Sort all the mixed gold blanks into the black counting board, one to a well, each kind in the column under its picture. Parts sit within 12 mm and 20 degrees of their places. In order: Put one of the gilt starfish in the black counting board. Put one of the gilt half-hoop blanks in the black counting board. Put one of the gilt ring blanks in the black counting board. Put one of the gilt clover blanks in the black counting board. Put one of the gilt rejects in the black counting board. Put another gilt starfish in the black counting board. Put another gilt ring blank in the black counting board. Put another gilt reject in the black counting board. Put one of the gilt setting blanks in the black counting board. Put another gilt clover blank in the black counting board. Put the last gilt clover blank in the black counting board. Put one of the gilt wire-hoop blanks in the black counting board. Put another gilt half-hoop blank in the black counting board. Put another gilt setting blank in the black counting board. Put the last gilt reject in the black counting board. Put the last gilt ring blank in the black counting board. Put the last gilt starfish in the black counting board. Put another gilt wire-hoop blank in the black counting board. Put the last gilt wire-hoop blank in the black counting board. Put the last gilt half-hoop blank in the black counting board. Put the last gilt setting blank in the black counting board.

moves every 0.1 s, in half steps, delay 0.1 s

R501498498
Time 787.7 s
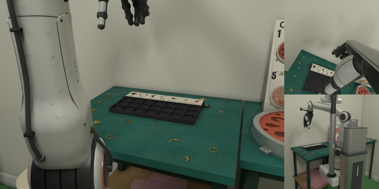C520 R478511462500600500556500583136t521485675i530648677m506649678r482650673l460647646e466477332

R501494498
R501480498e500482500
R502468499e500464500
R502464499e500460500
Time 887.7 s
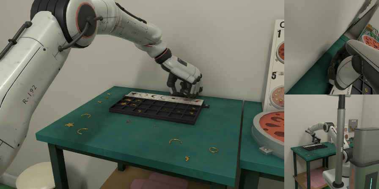C520 R538585477504598517598499482000t524554654i526576657m509562594r486558584l470558576e461504373

Rt500502499i500498499m500501501r500501500l501500501
Rm500500502r500500501l501499502
Rm500500503r500500502
R499488498
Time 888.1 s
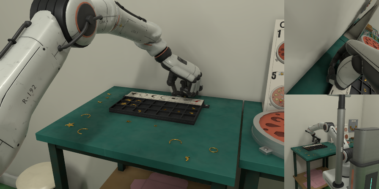C520 R538585477504598517598499482000t524555654i526576657m509562594r486559584l470558577e461504373

R499474498
R499472488500494500500
R497486472498484501500
R494496452496476501500
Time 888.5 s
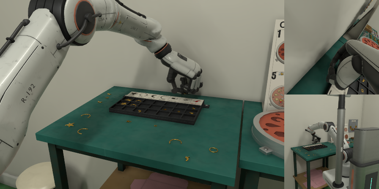C520 R538581475503599517599499485000t524555654i526576657m509562596r486559585l470557577e461500370

R491498434494470500500
R487496427494466500500
R484496430494464500500
R484498438494464500500t501503499i501497499m500500499r500500499
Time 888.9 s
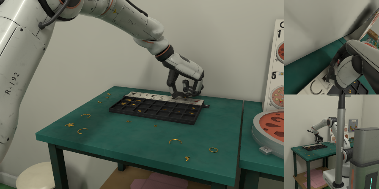C520 R535581462500599512600498509000t524555654i526576657m509562596r486559585l470557577e457487355

R485498452494466500500m500500498r500500498l500500499
R488498462494468500500t501504498
R490498470496474501500m500500498r499501498l500501498
R494504479498484501500i500497498
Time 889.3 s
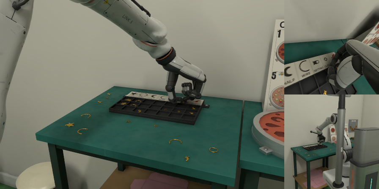C520 R532581452499600508594498534000t525555655i527576657m509562594r486559584l469557576e455481346

R497510490
R497512497
hold
R499498498
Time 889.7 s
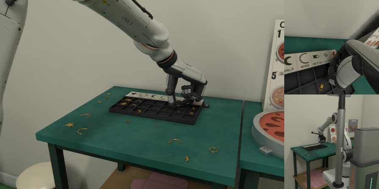C520 R532583450499600507592499538000t524555654i526576657m510562593r485560583l469558575e455481346

hold
hold
Rt500502499i500498499
R501496498t500499500i500501500
R501494498
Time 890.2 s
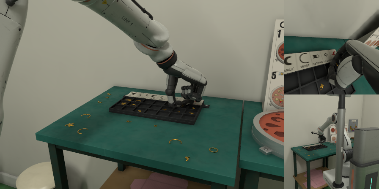C520 R532583450498600507592499538000t524555654i526576657m510562593r485560583l469558575e455481346

Rt500498500i500502500
R499494498t500497500i499504500m500500501r500500501l500500501
Rt500495500i499507500m500501505r500499503l501498504
Rt500497500m499501506l501498504
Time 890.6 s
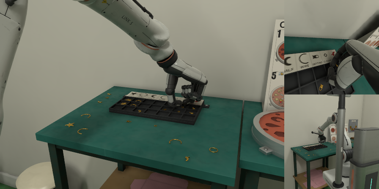C520 R532582450498600507592499538000t524551654i526581657m510562595r485559584l469558577e455480345

Rt500498500m499501506r500500503l500499503
Rt500501500i500500499r500500503l500500502
R499494498t501500500m500500503l500500502
R499488498t500501500i500499500m500500503r500500503l501500502
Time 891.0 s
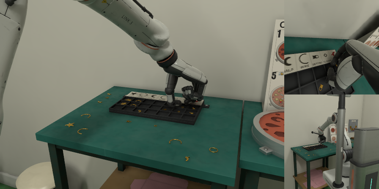C520 R532582450498600507592499538002t524550654i525584656m509563601r486559588l469557580e455480345

R487482483500510500500t500499500m500500503r500500503l501500502
R466482455501528502500m500500503r500500503l501500502
R440488427502546501500l500500502
R422500407504562501500m500499502r500499502
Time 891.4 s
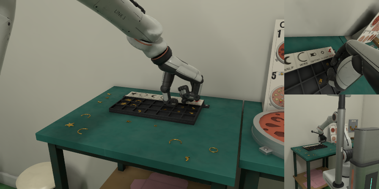C520 R527579444499600508597499525002t524549655i525584657m509563604r486559591l469556583e452478342

R416508398504570499500l501499501
R420510399500570500500t500501500l501499501
R430516415501564502500r500499501
R447522437499552502500
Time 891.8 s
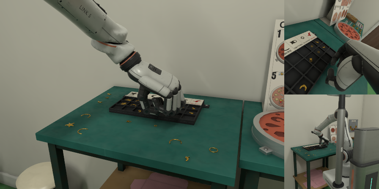C520 R508581422506599514595499469001t524550654i525584657m509562605r486557593l470555584e440473331

R470520462496534501500
R487510483
R497502495497504503500
hold
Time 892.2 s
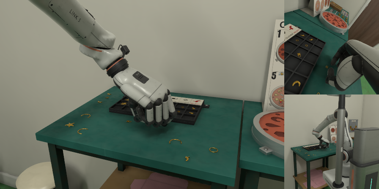C520 R504584417508599512589499455001t524550654i525584657m509562605r486557594l470555584e440473332

R501500498
hold
hold
R499500498
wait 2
R502500499
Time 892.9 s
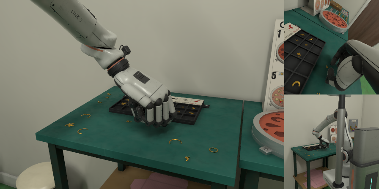C520 R504584417507599511589499455001t524550654i525584657m509562605r486557594l470555584e440473333

R509506510500496500500
R515512519500494500500
R510512514
R503510503
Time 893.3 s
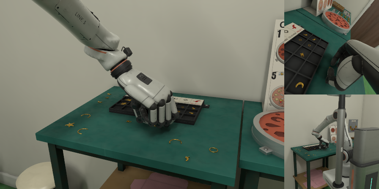C520 R506586420506599511590499457001t524550654i525584657m509562605r486557594l470555584e442474336

R499506498
hold
hold
Rt500504500i500495500
hold
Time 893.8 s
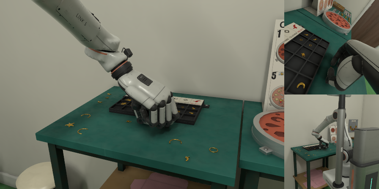C520 R507587420507599511590499457000t524551654i526583656m509562605r486557594l470555584e442474336

R499502496
Rt500503501i501496501
Ri501496501
R499504498t500503500i501495500
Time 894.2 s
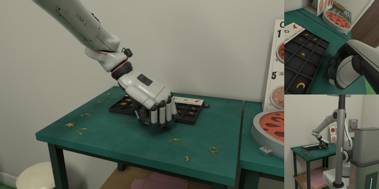C520 R507587420507599511590499457000t525555654i526578657m509562605r486557594l470555584e442474336

R499504498t500499500i500499500
Rt500502498i500497498m500500498r500500498l500500499
R499502498m500500495r500500496l501500496
Rt500503499r500500496
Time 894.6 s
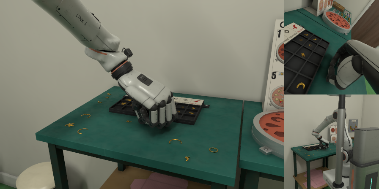C520 R507587420507599511590499457000t524555654i526577657m509562603r486557592l470555583e442474336

Rt501503499m500500495r500500496l501501496
Rm500500496r500500496l501501496
Rm500500496r500501496
Rm500500496r500501496l500501497
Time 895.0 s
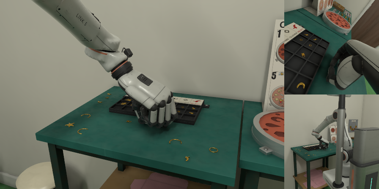C520 R507587420507599511590499457000t524555654i526577656m509562597r486557586l470556578e442474336

hold
R499494498m500501497r500502498l500501498
R499488498
R499486498
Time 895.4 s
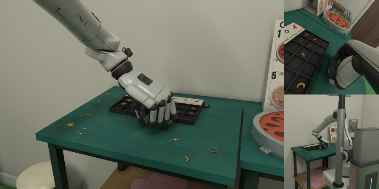C520 R507586420506599511590499457000t524555654i526577656m509562593r486558584l470558575e442474336

Rr499501499
hold
hold
R520490497500490500500
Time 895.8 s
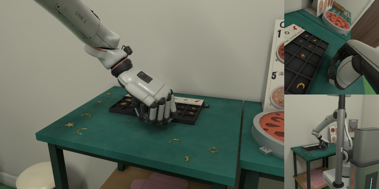C520 R506585420507599511590499457000t524555654i526577656m509563593r486559583l469558575e441474335

R539484500498480501500
R556482510497472503500
R562484523496464501500
R552488532496462501500
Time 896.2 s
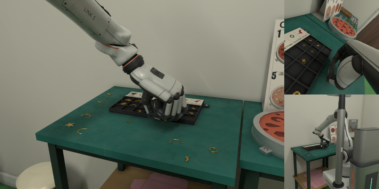C520 R517582422503600509597499477000t524555654i526577656m509563593r486559583l469558575e444474334

R537494538498462501500
R524498535499468498500
R515498527499478498500
R506504515499488498500
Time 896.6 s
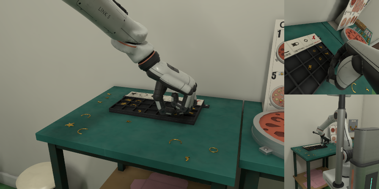C520 R523581429500600507600500499000t524555654i526577656m509563593r486559583l469558575e446475336

R501510504
R499508498
hold
R499500498502500499500
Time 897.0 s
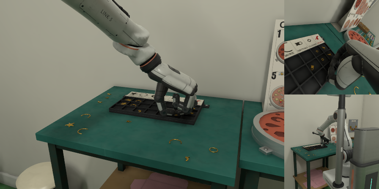C520 R523583430501600506600499502000t524555654i526577656m509563593r486559583l469558575e447475337

hold
hold
R499498498i500498499
R499496498t500501500i500499500
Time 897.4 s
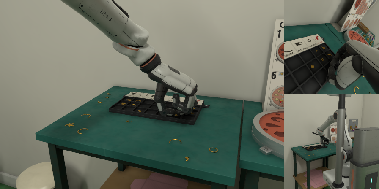C520 R523583431501600507600499502000t524555654i526577656m509563593r486559583l469558575e447475337

R500494500t500499500i500501500
Rt500498500
R499496498t500497500i500503500
Rt500495500i499506500m500500503r500499502l500499502
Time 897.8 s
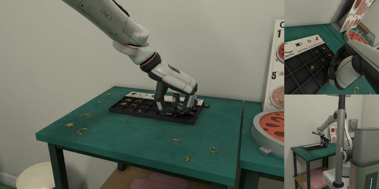C520 R523582431501600507600499502000t524553654i526577656m509563593r486559583l469558575e447475337

Ri499506500m500497505r500498506l501497504
Rt500498500m500497506r500499506l501497504
Rm500498506r500499506l501498504
Rm500500503r500499504
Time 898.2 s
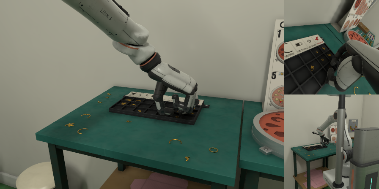C520 R523582431501600507600499502001t524549655i525584657m509560599r486558589l470555580e447475337

Rm500500503r500500503l501500503
R499496498m500501503r500500503
Rl501501502
Rm499501502l500501502
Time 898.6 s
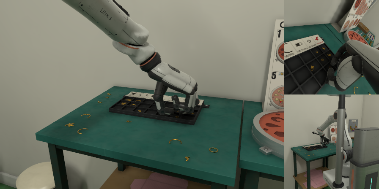C520 R523582431501600507600499502001t524549655i525584657m509561603r486557593l470555583e447475337

Rm499501502
hold
R499496498t500494500i499505500m500501502
R499488498t500488501i499511500
R497484482500502500500
R494484452500504500500t500494500i499506500
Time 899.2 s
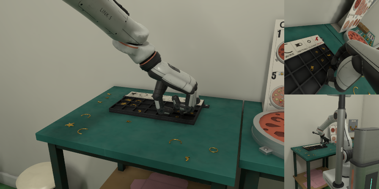C520 R523581430501600507600499502014t524541655i525592657m509562606r486557594l470555584e446475335

R489490418500506500500
R486496392500508500500
R483506380500510500500
R482512385500508500500
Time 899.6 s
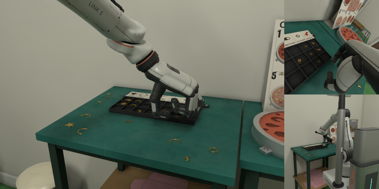C520 R521579415501600507600499498019t524538655i524595657m509562606r486557594l470555584e441471324

R486516398498508501500
R491520424496508501500
R493518456497506503500
R497508482
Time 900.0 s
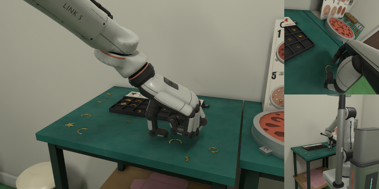C520 R518583393502600508600499491019t524538655i524595657m509562606r486557594l470555584e433470310

R501500496498502501500
hold
hold
R502506516500492500500
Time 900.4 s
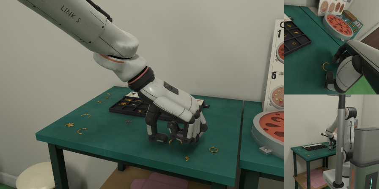C520 R518584391501600507599499490019t524538655i524595657m509562606r486557594l470555584e433470310

R505512526500486500500
R505514519500490500500
R503512505500496500500
hold
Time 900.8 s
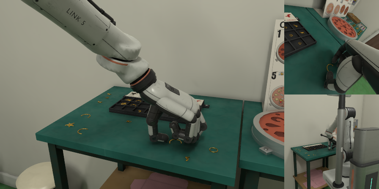C520 R519586395501600507600500496019t524538655i524595657m509562606r486557594l470555584e435470313

R499504498
hold
hold
Rt500506500i500496500
hold
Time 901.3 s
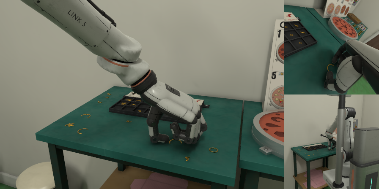C520 R519586395501600507600499497017t524539655i524594656m509562606r486557594l470555584e435470313

R498502499i500495500
Ri500496501
R499502498i500496501
R499504498t500501500i500496500
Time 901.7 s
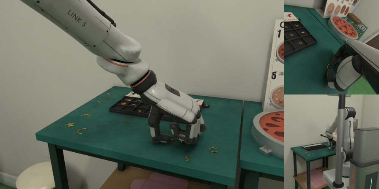C520 R519586395501600507600499497010t524544655i525590656m509562606r486557594l470555584e435470313

Rt500498500i500499500
Rt500500499i500498499m500500498r500500498l501500499
Rm500500496r500500496l501501497
R498502499t500502500i500498500m500500495r500500496l501501496
Rm500500495r500500496
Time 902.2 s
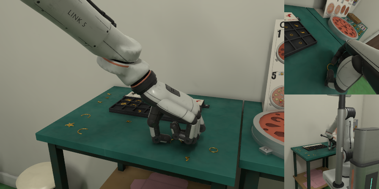C520 R519587395501600507600499497010t524543654i525589656m509562603r486557591l470556582e435470313

R499502498m500500496r500501497l500501497
Rr500501497
R499496498
R499490498
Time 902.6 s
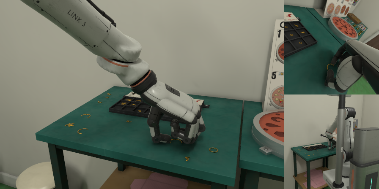C520 R519586395501600507600499497010t524543655i525588656m509562598r486558587l470557579e435470313

R494488508500494500500
R485488522500484500500
R472488544500472500500
R459486566500462500500
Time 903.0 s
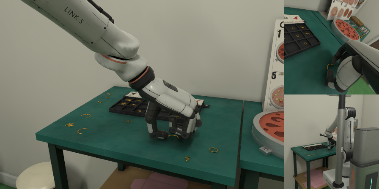C520 R515584400500600507600499509010t524544655i525588657m509562598r486558587l470557578e434470312

R449486583502456499500
R446486595502454501500
R450488604502454501500
R464494609502454501500
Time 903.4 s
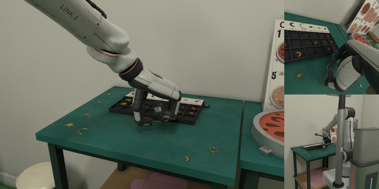C520 R505581418499600506593499537010t524544655i525588657m509562598r486558587l470557578e435470314

R487498602502458501500
R513498596502460501500
R526498584504462501500
R529498565504468501500
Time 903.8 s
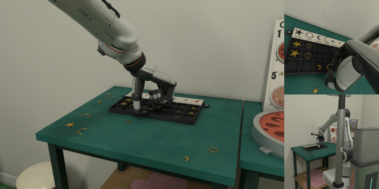C520 R504581440497600504576500565010t524544655i525588657m509562598r486558587l470557578e441472327

R528496551504470501500
R523496542504472501500
R522498538504470501500
R519498532504470501500
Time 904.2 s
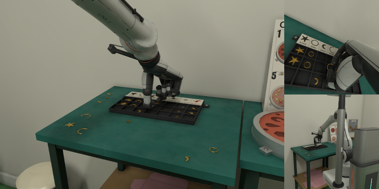C520 R509581452495600503557501582010t524544655i525588657m509562598r486558587l470557578e450476338

R518498530504472501500
R515498527504476501500
R511500520504482501500
R504504507
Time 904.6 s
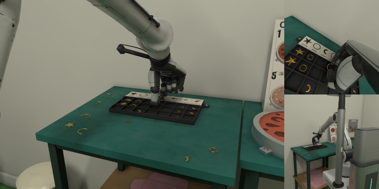C520 R512582458494600503540500591010t524544655i525588657m509562598r486558587l470557578e455480343

R501506498502498501500
hold
hold
hold
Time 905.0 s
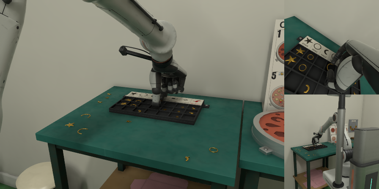C520 R512583458494600504540499592010t524544655i525588657m509562598r486558587l470557578e456480343

R502498499t500501500
R504498499t500501500i500499500
Rt500499500i500501500
Rt500498500i500502500
R499496498t500497500i500503500
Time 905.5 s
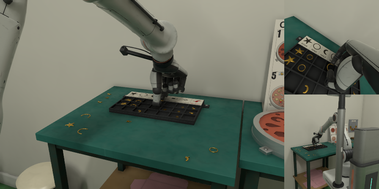C520 R513582458494600504540499592010t524543655i525588657m509562598r486558587l470557578e456480343

Rt500496500i500504500
R499496498i499504500m500500501r500500501l500500501
Rm500500504r500500503l500500502
Rm500500506r500499504l501498504
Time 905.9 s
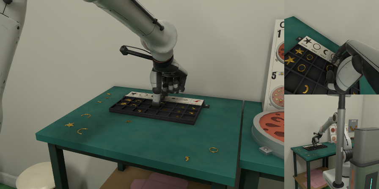C520 R513582458494600504540499592016t524539655i525593657m509562598r486558587l470557578e456480343

Rm500500505r500500503l501498504
R499496498t500505500i500497500m500500504r500500504l501499504
R499490498t501506500i501495500
R496484501500498500500i501495500
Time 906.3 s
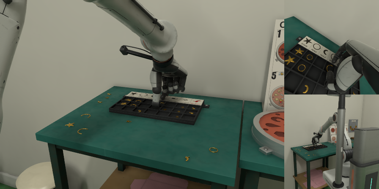C520 R513582458494600504540499592016t524539655i524594657m509561604r486557592l470555583e456480343

R477480516500484500500i500496500
R453482535500468500500t500501500i500498500
R429490554500452500500t500497499
R414496566500440500500t500500499i501496499m500501498r500500499l500500499
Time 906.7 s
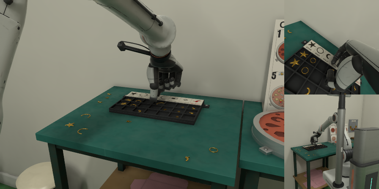C520 R508579462494600503528499596009t525545655i525589657m509561605r486558594l470555585e456480345

R406498574500434500500t500501500i500499500m500501500r500499500l500500501
R404498575501434502500t500503500i500498499l500500499
R406504574501434504500i500501500r500500501l500500501
R409510571503436503500i500501500
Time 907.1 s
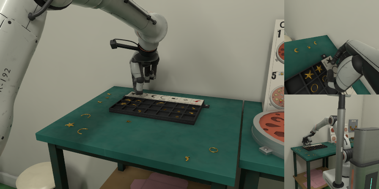C520 R486578480495600498476501597007t525545654i525587656m509562605r486557593l470555584e459492362

R417514563503442503500
R431510553501448504500
R445508543501454504500
R455504534501460504500
